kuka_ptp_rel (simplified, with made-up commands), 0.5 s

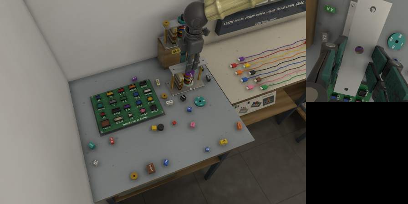R joints 128 42 35 102 -65 -61 -26, 753 -315 970, 0 0 -100, -91 42 0, 42. Torso joints 658. Base. Camera 396 246 1679, 39 -38 -84, -71 -70 -2

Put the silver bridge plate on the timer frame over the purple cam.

PTP_REL {A1 -0.82, A2 -0.28, A3 -0.43, A4 0.06, A5 -0.46, A6 1.14, A7 0.31}
GRIP(31.8)
